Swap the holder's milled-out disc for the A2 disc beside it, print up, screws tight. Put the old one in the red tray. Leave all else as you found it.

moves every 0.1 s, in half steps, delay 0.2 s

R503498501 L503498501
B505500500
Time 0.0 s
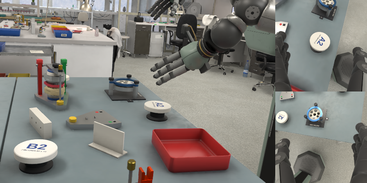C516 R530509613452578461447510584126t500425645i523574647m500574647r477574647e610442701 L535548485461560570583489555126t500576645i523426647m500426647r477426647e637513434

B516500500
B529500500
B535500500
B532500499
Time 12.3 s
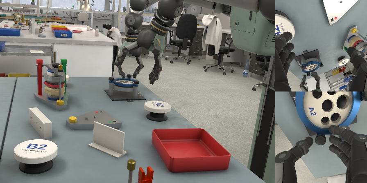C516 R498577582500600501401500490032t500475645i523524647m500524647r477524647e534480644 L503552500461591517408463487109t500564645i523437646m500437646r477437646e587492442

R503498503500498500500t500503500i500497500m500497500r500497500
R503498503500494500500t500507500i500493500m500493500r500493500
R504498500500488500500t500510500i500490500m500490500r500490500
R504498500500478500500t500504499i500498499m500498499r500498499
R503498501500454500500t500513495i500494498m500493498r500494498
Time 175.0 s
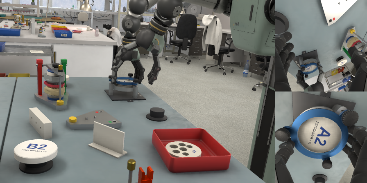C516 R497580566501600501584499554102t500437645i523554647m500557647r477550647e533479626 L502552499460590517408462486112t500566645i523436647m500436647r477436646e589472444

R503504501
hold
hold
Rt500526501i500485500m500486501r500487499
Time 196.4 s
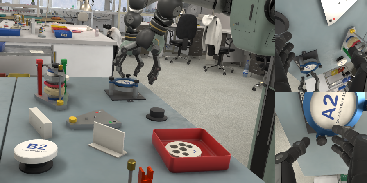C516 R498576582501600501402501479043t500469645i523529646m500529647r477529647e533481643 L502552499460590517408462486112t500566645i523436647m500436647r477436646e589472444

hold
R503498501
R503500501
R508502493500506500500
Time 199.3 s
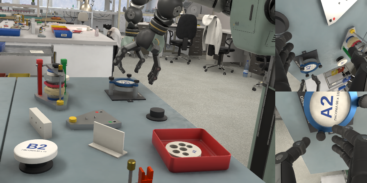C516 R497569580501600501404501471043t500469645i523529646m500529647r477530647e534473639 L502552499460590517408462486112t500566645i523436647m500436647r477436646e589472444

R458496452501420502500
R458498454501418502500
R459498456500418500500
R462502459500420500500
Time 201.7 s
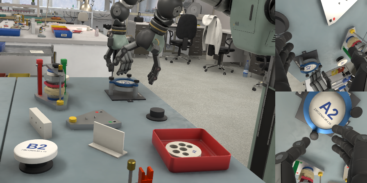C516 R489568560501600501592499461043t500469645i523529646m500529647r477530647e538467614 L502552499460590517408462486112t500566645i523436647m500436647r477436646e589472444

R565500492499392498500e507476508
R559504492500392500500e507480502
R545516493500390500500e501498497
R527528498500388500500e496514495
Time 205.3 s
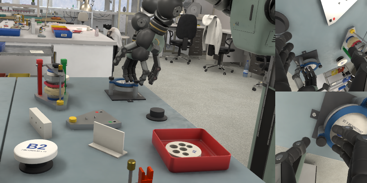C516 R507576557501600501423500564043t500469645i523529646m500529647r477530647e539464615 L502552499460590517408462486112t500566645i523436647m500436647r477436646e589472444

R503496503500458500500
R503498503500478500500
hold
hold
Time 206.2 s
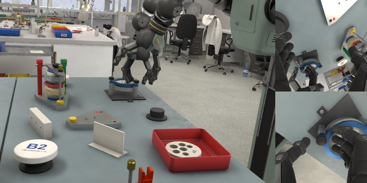C516 R507576557501600501406500535041t500470645i523528646m500528647r477528647e540462613 L502552499460590517408462486112t500566645i523436647m500436647r477436646e589472444

R501500504500546500500t500511500i500493500m500494500r500495500
R501500504500570500500t500505500i500495500m500495500r500494500
R503498501500590500500i500499500m500498499r500499500
R501498502500606500500t500507497i500496498m500493497r500495498
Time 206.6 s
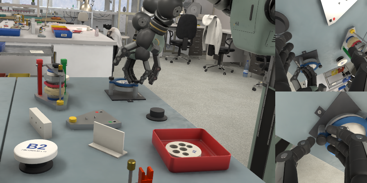C516 R507576557501600501419500558019t500481645i523518647m500518647r477518647e538464616 L502552499460590517408462486112t500566645i523436647m500436647r477436646e589472444

R501500504500614500500t500516493i500492497m500489496r500492497
R503500503500612500500t500519491i500491496m500487495r500490496
R501498504500612500500i500493498
R502498506500612500500t500516493m500485495
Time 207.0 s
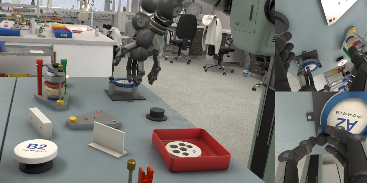C516 R507576556501600501484499599016t500484644i523512645m500517647r477512645e536471619 L502552499460590517408462486112t500566645i523436647m500436647r477436646e589472444

R503498507500612500500t500515494r500498500
R504498505500612500500t500514494e495524504
R504498505500612500500t500513495i500500501m500486496r500501501e499508498
R504498505500614500500t500512495i500501501e500500496
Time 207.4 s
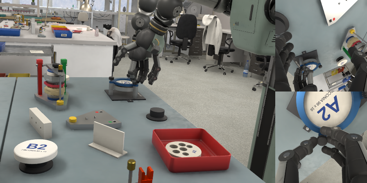C516 R507576556501600501563498578016t500485644i523507643m500518647r477507643e534478621 L502552499460590517408462486112t500566645i523436647m500436647r477436646e589472444

R505498502501614502500t500511496i500502501m500487496r500502501e500504500
R505498502501612502500t500509496m500488496r500502501e500502496
R505498502498612501500t500508497i500502501r500503501e499504498
R503498501498614501500i500502501m500489497e500500496
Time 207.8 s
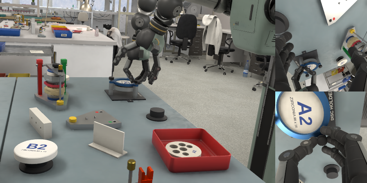C516 R507576557501600502600499503016t500484644i523508644m500518647r477508644e534478621 L502552499460590517408462486112t500566645i523436647m500436647r477436646e589472444

R503498501498614501500t500507498i500502501e502496493
R503498501500614500500e500502496
R502498499498614501500e500502496
R501500502498612501500t500508497e499504498
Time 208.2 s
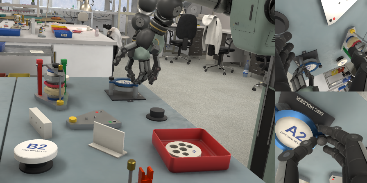C516 R507576557501600501568500427017t500484644i523510645m500518647r477510645e534477621 L502552499460590517408462486112t500566645i523436647m500436647r477436646e589472444

R501498502498614501500m500490497e499504498
R501498502500612500500t500507497e500502496
R501500502500612500500m500491497e500506494
R499500503500612500500t500507498i500501500r500501501e500502496
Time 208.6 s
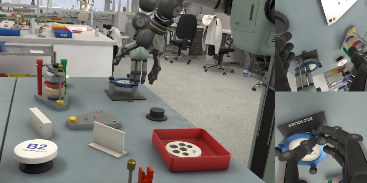C516 R507576557501600501489501401017t500483645i523510645m500517647r477510645e534477621 L502552499460590517408462486112t500566645i523436647m500436647r477436646e589472444

R499498503498616501500e499508496
R499498503499614503500m500491497
R500500504501614502500t500508497e496524501
R500500504500606500500e500508494
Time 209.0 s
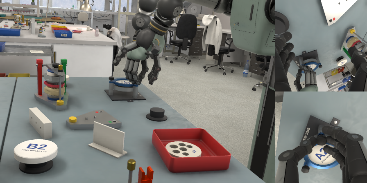C516 R507576557501600501418501442017t500482645i523511645m500517647r477511645e534480622 L502552499460590517408462486112t500566645i523436647m500436647r477436646e589472444

R500500504500568500500
hold
R500500504500504500500
hold
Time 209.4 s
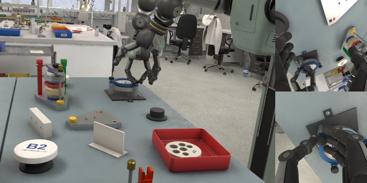C516 R507576556501600501400501500017t500483645i523511645m500517647r477511646e533481622 L502552499460590517408462486112t500566645i523436647m500436647r477436646e589472444

Rt500505498m500494498
R501498504500496500500t500502499m500498499
R501498504500494500500t500499500m500501500
R501498504500488500500i500501500r500501500
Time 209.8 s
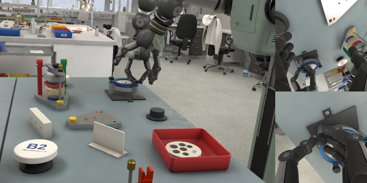C516 R507576556501600501400501500017t500482645i523511645m500517647r477511646e533481622 L502552499460590517408462486112t500566645i523436647m500436647r477436646e589472444

R501498504500476500500t500499500i500502500m500501500r500502500
R503498501500454500500m500501500
R503498501498430501500t500497500i500504500m500503500r500504500e505478490
R503498501498408501500t500494500i500508501m500505500r500509501
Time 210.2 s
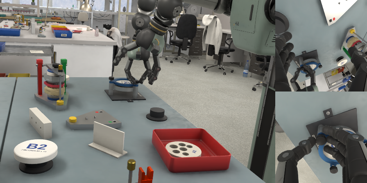C516 R507576557501600501401501486020t500480645i523512645m500518647r477512646e534480621 L502552499460590517408462486112t500566645i523436647m500436647r477436646e589472444

R503498503500394500500t500494500i500508501
R503498503500384500500t500497500i500507501m500503499r500507501
R501496502500384500500m500501499e511468483
R503498501500384500500
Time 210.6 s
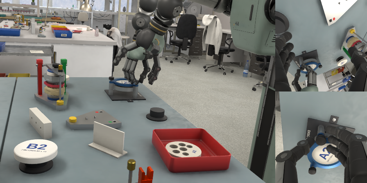C516 R507576557501600501434501425029t500476645i523519646m500523647r477520646e535474620 L502552499460590517408462486112t500566645i523436647m500436647r477436646e589472444

R503498501500386500500
R503498501498384501500e512470480
R503498501498384501500
R503496503500384500500
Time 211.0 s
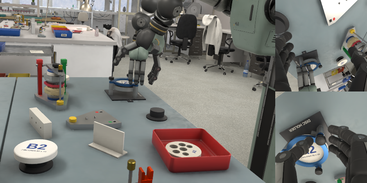C516 R507576556501600501515501401030t500475645i523522646m500523647r477522647e538466616 L502552499460590517408462486112t500566645i523436647m500436647r477436646e589472444

R503498503500384500500
R501498502500386500500
R501498502500386500500e505496490
R501498502499384503500e499504498
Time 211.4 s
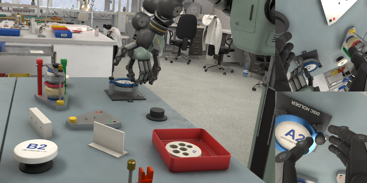C516 R507576557501600501586499448030t500475645i523522646m500523647r477522647e541460612 L502552499460590517408462486112t500566645i523436647m500436647r477436646e589472444

R503500503498386501500e499504498
R503498503500384500500e499504496
R503498503500386500500e499506496
R501498502501384502500e499506498
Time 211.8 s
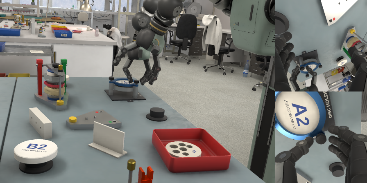C516 R507576557501600501595498532030t500475645i523522646m500523647r477522647e541460612 L502552499460590517408462486112t500566645i523436647m500436647r477436646e589472444

R501498502501384502500e499506496
R503498501500386500500e499504496
R503500503500384500500e499502498
R503500503500384500500e500502496
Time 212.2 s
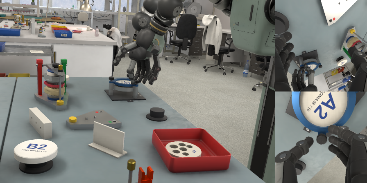C516 R507576557501600502537498593030t500475645i523522646m500523647r477522647e541460612 L502552499460590517408462486112t500566645i523436647m500436647r477436646e589472444

R503498503500384500500e500502496
R503498501500386500500e499504498
R501498502498382501500
R501498502498384501500
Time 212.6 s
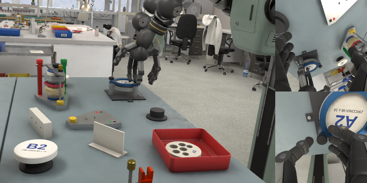C516 R507576557501600501453499588030t500475645i523522646m500523647r477522647e541460612 L502552499460590517408462486112t500566645i523436647m500436647r477436646e589472444

R503496503500392500500
R503496503500432500500
hold
R501500504500496500500
